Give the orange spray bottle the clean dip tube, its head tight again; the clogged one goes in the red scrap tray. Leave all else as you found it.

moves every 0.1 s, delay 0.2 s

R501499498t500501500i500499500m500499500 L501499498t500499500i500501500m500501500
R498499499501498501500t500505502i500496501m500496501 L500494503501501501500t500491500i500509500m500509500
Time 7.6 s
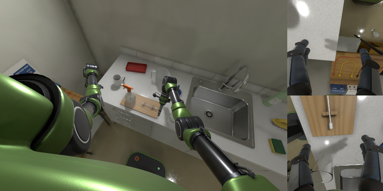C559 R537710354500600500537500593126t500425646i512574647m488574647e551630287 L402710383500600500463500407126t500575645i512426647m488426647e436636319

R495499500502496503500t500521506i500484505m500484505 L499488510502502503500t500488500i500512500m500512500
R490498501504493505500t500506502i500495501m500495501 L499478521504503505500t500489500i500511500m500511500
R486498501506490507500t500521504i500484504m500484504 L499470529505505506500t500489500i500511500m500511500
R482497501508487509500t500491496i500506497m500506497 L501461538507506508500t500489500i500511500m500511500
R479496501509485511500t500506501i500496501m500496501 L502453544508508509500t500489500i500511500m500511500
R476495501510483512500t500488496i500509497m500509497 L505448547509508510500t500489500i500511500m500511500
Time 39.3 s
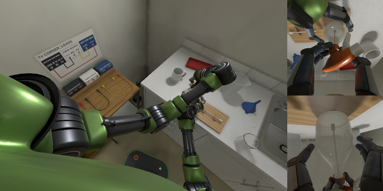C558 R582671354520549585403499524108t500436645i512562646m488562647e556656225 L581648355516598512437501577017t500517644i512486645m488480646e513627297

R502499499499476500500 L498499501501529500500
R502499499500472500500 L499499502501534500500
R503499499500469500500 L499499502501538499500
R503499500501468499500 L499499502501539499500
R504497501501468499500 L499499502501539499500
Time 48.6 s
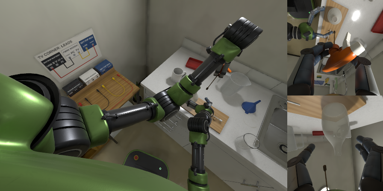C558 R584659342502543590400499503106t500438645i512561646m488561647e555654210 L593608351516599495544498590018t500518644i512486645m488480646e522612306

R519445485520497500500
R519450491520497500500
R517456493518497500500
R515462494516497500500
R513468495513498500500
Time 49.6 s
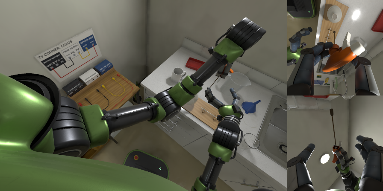C558 R597623333495501600400499495106t500438645i512561646m488561647e546653204 L595608351516599495544497590018t500518644i512486645m488480646e522612306

hold
hold
hold
R498499504t500506501i500495501m500496500
R498499509t500514501i500487501m500488500
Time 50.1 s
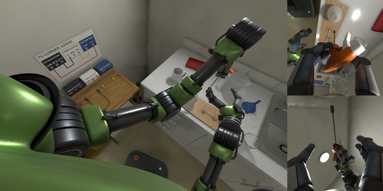C558 R597623333495500600400500495106t500438645i512561646m488561647e546653204 L595608351516599495544497590018t500518644i512486645m488480646e523612306

R497499515i500487500
R497499518t500511500i500489500m500488500
R497499520499500499500t500511500i500489500m500488500
R498499519t500511500i500488500m500488500
R497499518t500511500i500488500m500488500
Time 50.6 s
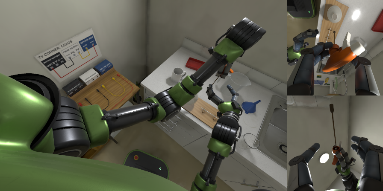C558 R597623338495500600400500495079t500452646i512548647m488548647e548654207 L595608351516599495544497590018t500518644i512486645m488480646e522612306

R498499515t500511500i500488500m500488500
R498499513t500512500i500488500m500488500
R498499511t500512500i500488500m500488500
R498499509t500513500i500488500m500488500
R498499507500500499500t500513500i500487500m500488500
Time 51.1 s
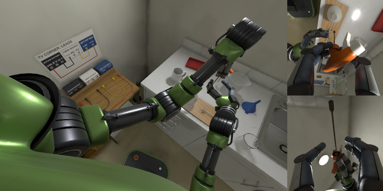C558 R596622345495501600400501495045t500469646i512531647m488531647e552655214 L595608351516599495544497590018t500518644i512486645m488480646e522612305

R498499504t500503499i500498499m500498499
Rt500509497i500493498m500493498
Rt500502500i500498500m500498500
Rt500508498i500494499m500494499
Rt500511496i500491498m500491498
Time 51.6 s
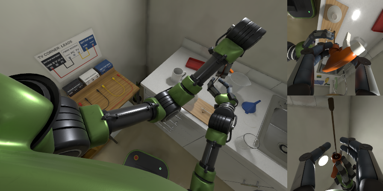C558 R596622348495501600400501495020t500482645i512519646m488519646e553655216 L595608351516599495544497590018t500518644i512486645m488480646e522612305

Rt500500501i500500501m500501500
Rt500503499i500497499m500497499
Rt500493503i500503502m500502502
hold
hold
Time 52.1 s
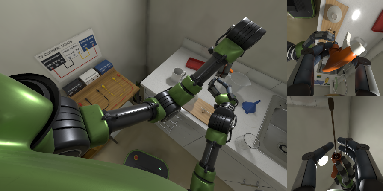C558 R596622348495501600400501495009t500488644i512514646m488515645e553655216 L595608351516599495544497590018t500518644i512486645m488480646e522612305

R498499500t500503500i500495500m500496500
Rt500504500m500495500
Rt500505500i500494500m500495500
Rt500504500i500495500m500495500
R499499500t500504500i500495500m500495500
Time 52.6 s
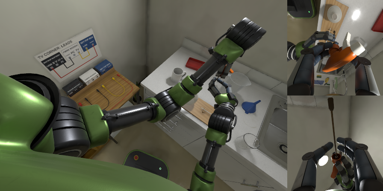C558 R596622348495501600400501495008t500487645i512512647m488512647e553655216 L595608351516599495544497590018t500518644i512486645m488480646e522612305

Rt500504500i500495500m500495500
Rt500499500i500499500m500497500
Rt500504498i500496498m500497498
Rt500509495i500493496m500493496
Rt500513494i500491495m500491495
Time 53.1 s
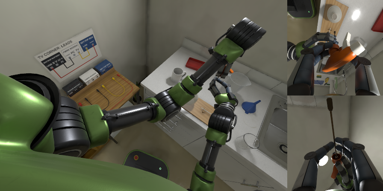C558 R596622348495501600400501495002t500490646i512508647m488508647e553655217 L595608351516599495544497590018t500518644i512486645m488480646e522612305

hold
Ri500491496
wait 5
Lt500475488i500514495m500528487
R498501499
R498502499
R498505499
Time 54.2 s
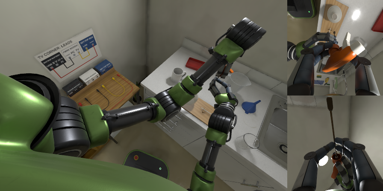C558 R596622348495501600400501495000t500492644i512507646m488507646e553655217 L595608351516599495544497590018t500518644i512485646m488480646e522612305

R498507499
R498509499 Lt500471485i500518492m500531484
R498510499 Lt500468482i500521490m500533482
R498508499
R499507500 Lt500474487i500516493m500529485
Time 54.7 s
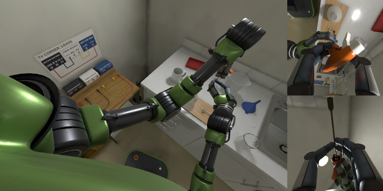C558 R596625348495501600400501495000t500492644i512507646m488507646e553655216 L595608351516599495544497590018t500518644i512485646m488480646e522612305

R499505500 Lt500476488i500514494m500528486
hold
Lt500475489
hold
hold
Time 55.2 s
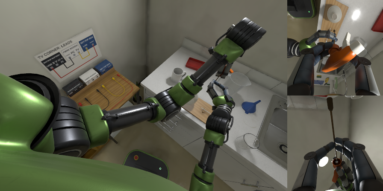C558 R596628348495501600400501495000t500492644i512507646m488507646e553655215 L595608351516599495544497590018t500518644i512486646m488480645e522612305

R498502499t500508497i500493497m500493497
R498504499t500507497m500494497
R498505499t500506498i500494498m500494498
Rt500505498i500495498m500495498
hold
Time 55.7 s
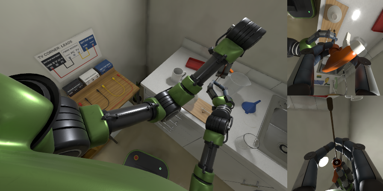C558 R596629348495501600400501495000t500491645i512507646m488508646e552655214 L595608351516599495544497590018t500518644i512486646m488480645e522612305

Rt500505498i500496498m500496498
Rt500504498
R499499500 L497499500
R503499501497499499500i500496499 L489497506
R507499503495498498500t500504499 L479495513
R514498505491496495500 L466495521
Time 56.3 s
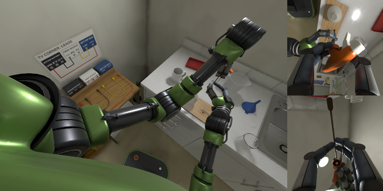C558 R596629348495501600400501495000t500491645i512507646m488508646e552655214 L594608351516599495544497590018t500518644i512486646m488480645e522612305

R519498508488495494500m500497499 L458498525
R525499511483493492500 L452503528
R529499514480492490500 L451509527500500501500
R532500515478490489500 L453512524
R532502517477490488500 L458514520
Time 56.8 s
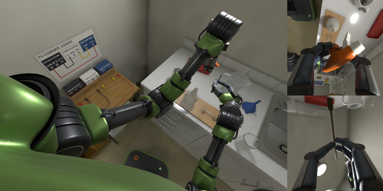C558 R604630352489518598401507487000t500491645i512508647m488508646e555656222 L579608361517598495544497590018t500518644i512486646m488480645e516615311

R531503518477490488500 L464512517
R530504519477490488500 L469510514
R529504521477490488500 L475508511t500474488m500527488
R528506522476490488500 L481506508
R527507524476491488500 L488504504
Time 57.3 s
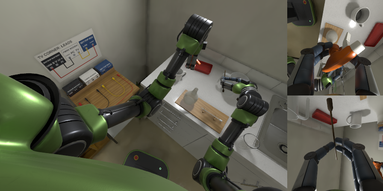C558 R618632359481552583407516468000t500491645i512507647m488508646e569653244 L563613369516599495544498590018t500518644i512486646m488480645e506622315

R525508525477491488500
R523509526477491488500
R522510527477490488500
R521512528477490488500
R520513529477491488500
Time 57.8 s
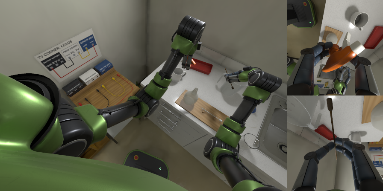C558 R629637369482580557416518449000t500491645i512507647m488508646e583642264 L560615370516599495544498590018t500518644i512486646m488480645e503624315

R518513529478491488500
R518512528479491489500
R515511526481492490500
R514510522483493491500
R510507517487495492500
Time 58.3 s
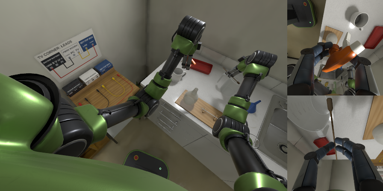C559 R639644381490596525427510433000t500491645i512507647m488508646e590626283 L560615370516599495544498590018t500518644i512486646m488480645e503624315

R507505512490496494500
R503502507
R501500503498499498500
R499499500
hold
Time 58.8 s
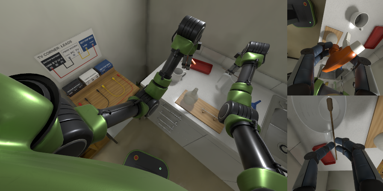C559 R643647387498600508432504426000t500491645i512507647m488508646e593612294 L560615370516599495544498590018t500518644i512486646m488480645e503624315

hold
B503500503
B510500511
B520500522
B531501532
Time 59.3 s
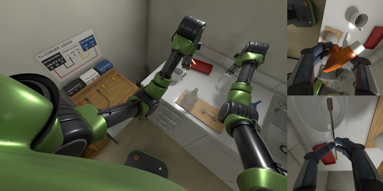C558 R643647388498600508433505426000t500491645i512507647m488508646e593611295 L560614370516599495544497590018t500518644i512486646m488480645e503624315

B539501540
B543501545
B543501546
B541502543
B535501537
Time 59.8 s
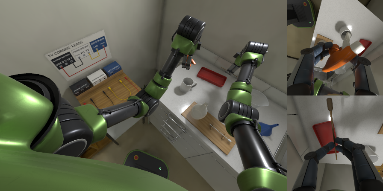C559 R643647388498600508433505426000t500491645i512507647m488508646e593611291 L560615371515599495544498590018t500518644i512486646m488480645e503624313

B527501529
B517500519
R499498496
hold
hold
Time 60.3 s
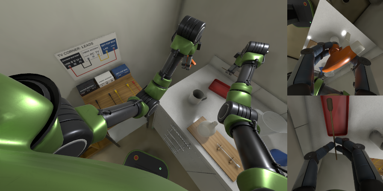C559 R643647386498600508433505426000t500491645i512507647m488508646e593612292 L559615369516599495544498590018t500518644i512486646m488480645e503624313

hold
hold
hold
L499500502
hold
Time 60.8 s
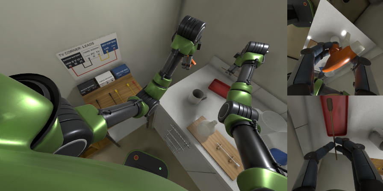C558 R643647388498600508432505426000t500491645i512507647m488508646e593611295 L560615370516599495544498590018t500518644i512486646m488480645e503624316

hold
hold
hold
hold
R502507496
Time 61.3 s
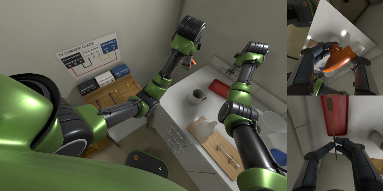C558 R643647387498600508433505426000t500491645i512507647m488508646e593612295 L560614370516599495544498590018t500518644i512486646m488480645e503624315

R506516492
R510528487
R512534485
R513540484
R511542485
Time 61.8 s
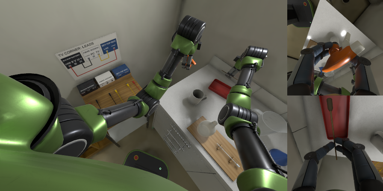C559 R645653385498600508433505426000t500491645i512507647m488508646e593614293 L560615370516599495544498590018t500518644i512486646m488480645e503624315

R509542488
R506540491
R504536494
R501533495
R500529497
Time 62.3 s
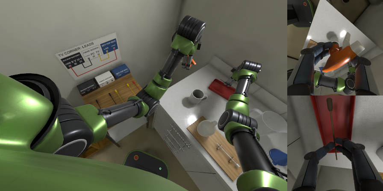C558 R650671380498600508432505426000t500491645i512507647m488508646e594618288 L560615370516599495544498590018t500518644i512486646m488480645e503624315

R499525498
R499521499
R498517498
R498513498t500505498i500496498m500498500
R498509499
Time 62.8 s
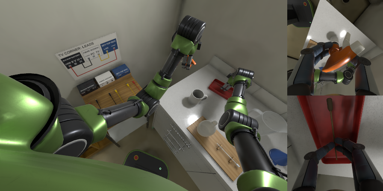C558 R651684379498600508433505426000t500491645i512507647m488508646e595618288 L560615370516599495544498590018t500518644i512486646m488480645e503624315

R498505499
Rm500496498
hold
hold
Rt500502499i500498499m500498499
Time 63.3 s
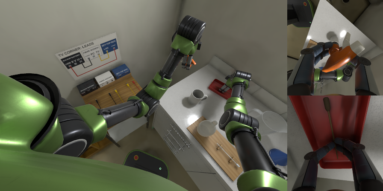C558 R651687379498600508433505426000t500491645i512507646m488509647e595618288 L560615370516599495544498590018t500518644i512486646m488480645e503624315

Rt500501500i500500501m500500501
Rt500498500i500502500m500502500
Rt500497500i500503500m500503500 Lt500474487i500515494m500526489
R499499499t500496500i500505500m500504500
Rt500496500i500505500m500504500
